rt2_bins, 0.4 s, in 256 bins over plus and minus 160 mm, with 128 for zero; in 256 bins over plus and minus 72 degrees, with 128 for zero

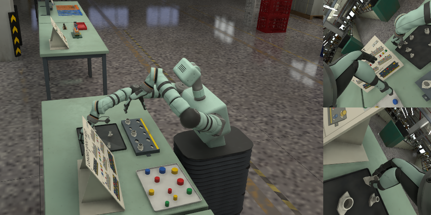R 758 -21 59, 1 0 -100, 89 46 1, 12, tips 13 27 105, 17 51 106, 3 52 105. L 523 122 302, 0 0 -100, -100 0 0, 81, tips 13 10 103, 18 -89 104, 3 -90 105. Base. Camera 909 1563 1056, -31 -84 -44, -95 32 4

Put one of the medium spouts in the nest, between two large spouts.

0 71 113 152 128 128 112 255 128 128 128 128 128 128 128 128 128 128 128 128 128 128 128 0 128 128 128 128 128 128 128 128 128 128 128 128
